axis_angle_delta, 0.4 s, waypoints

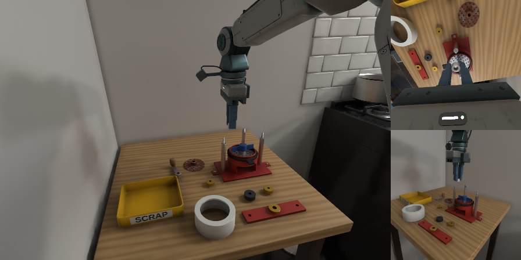R 620 -60 177, 0 0 -100, 99 -13 0, 19. Camera 93 159 407, 90 -18 -41, -22 -98 -4

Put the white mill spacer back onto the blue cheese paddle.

position: 0.4 -4.6 0.0; rotation: 0.01 0.00 1.00 7.3; gripper: 1.0
